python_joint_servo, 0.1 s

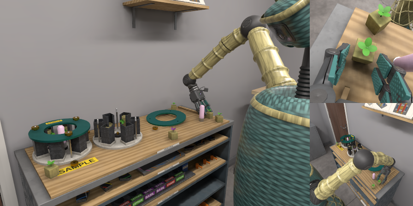R joints 151 32 -12 100 -28 -81 2, 547 -545 923, -57 9 -82, 15 99 0, 54. Torso joints 511. Base. Camera 46 690 1362, 56 -78 -28, -81 -59 0
arm.servo_j([2.634, 0.564, -0.208, 1.744, -0.489, -1.421, 0.031])
arm.gripper.move(0.054)
torso.move(0.511)
base.move(0.000, 0.000, 0.000)

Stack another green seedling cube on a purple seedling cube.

arm.servo_j([2.633, 0.564, -0.207, 1.743, -0.488, -1.422, 0.031])
arm.gripper.move(0.032)
